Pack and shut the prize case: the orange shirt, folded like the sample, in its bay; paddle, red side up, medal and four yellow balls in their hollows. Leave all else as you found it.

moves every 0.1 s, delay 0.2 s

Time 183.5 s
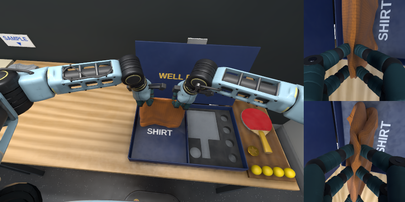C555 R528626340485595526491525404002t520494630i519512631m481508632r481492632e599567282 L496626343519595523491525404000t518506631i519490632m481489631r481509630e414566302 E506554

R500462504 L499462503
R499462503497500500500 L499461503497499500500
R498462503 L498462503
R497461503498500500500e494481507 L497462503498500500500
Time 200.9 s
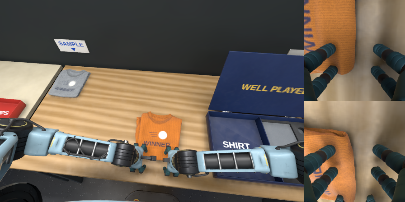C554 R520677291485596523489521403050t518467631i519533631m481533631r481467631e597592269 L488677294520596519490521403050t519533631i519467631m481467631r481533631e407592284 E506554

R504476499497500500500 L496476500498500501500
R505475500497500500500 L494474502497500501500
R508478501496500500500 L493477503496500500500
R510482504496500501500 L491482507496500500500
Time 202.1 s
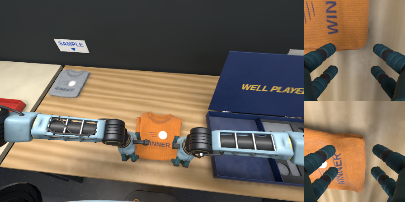C554 R530663298484598512489510401049t518467631i519533631m481533631r481467631e606580270 L480662304519598508490510401050t519533631i519467631m481467631r481533631e399580287 E506554

R526494539496500501500e502486506 L483494544496500501500
R527495543496500501500 L482495548496500501500
R529496545496500500500 L481496550496500500500
R528497544497500500500 L481497549497500500500
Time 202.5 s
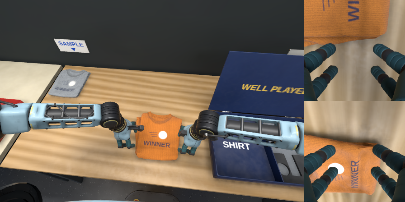C554 R536661308483598507489506401049t518467631i519533631m481533631r481467631e607577271 L475661315518598504489505401050t519533631i519467631m481467631r481533631e399577288 E506554

R525497540498500500500 L483498545497499500500
R521498532498500500500 L486498536
R516498524 L490498527
R510499515 L493499516500500501500
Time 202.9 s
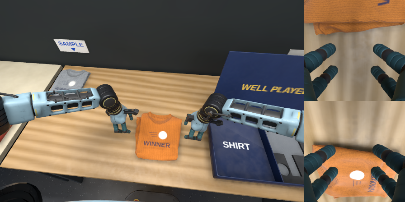C555 R546660324483598503490501401049t518467631i519533631m481533631r481467631e606574274 L468660332518598498490500401050t519533631i519467631m481467631r481533631e402576291 E506554

hold
hold
L500499499500500500500
hold
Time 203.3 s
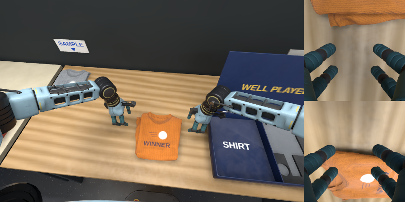C555 R549660329482598501490500401049t518467631i519533631m481533631r481467631e605574275 L466660338517598498490499401050t519533631i519467631m481467631r481533631e404576292 E506554

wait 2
R500502500500500499500 L500503499500500501500e503498503
R500506501500500498500 L500507499501500502500
R500512503500500496500 L500512500501500504500
R499517504499500495500 L501517500501500505500
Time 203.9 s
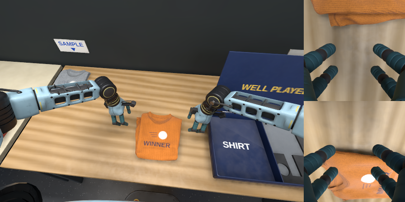C554 R550660329483599502490500401049t518467631i519533631m481533631r481467631e604574275 L466660338517599498490499401050t519533631i519467631m481467631r481533631e404575293 E506554

R499520505499500494500 L501520500501500506500
R499521505500500494500 L501522500501500506500
R499521504500500494500 L501521499501500506500
R498520503500501494500 L501521499501500507500
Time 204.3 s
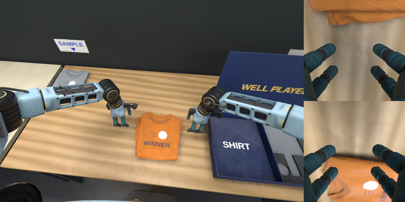C555 R550666331488599500490499401049t518467631i519533631m481533631r481467631e599577278 L466666338512599498490500401050t519533631i519467631m481467631r481533631e408578295 E506554

R498520502500500493500 L502520499501500507500
R497520502500500493500 L502520499501500507500
R496521501500500494500 L503520499501500505500
R496520500 L504519499501500504500
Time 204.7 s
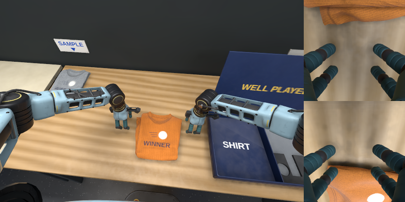C555 R549673332495600500489500401049t518467631i519533631m481533631r481467631e593580281 L467673338504600499490499401050t519533631i519467631m481467631r481533631e414581296 E506554

R496517500 L505516498
R496512499 L505512498
R496507499 L504507498
R496503499 L504503498
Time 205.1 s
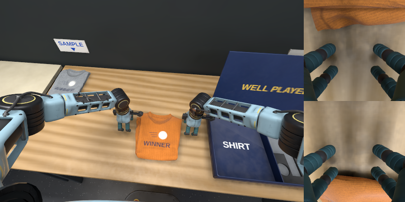C555 R548679333499600500489500401049t518467631i519533631m481533631r481467631e588583282 L468679338500600499490499401050t519533631i519467631m481467631r481533631e418584296 E506554

R495500500 L505500498
R494499500 L506500498
R493499500 L507499498
R493499500 L508499498
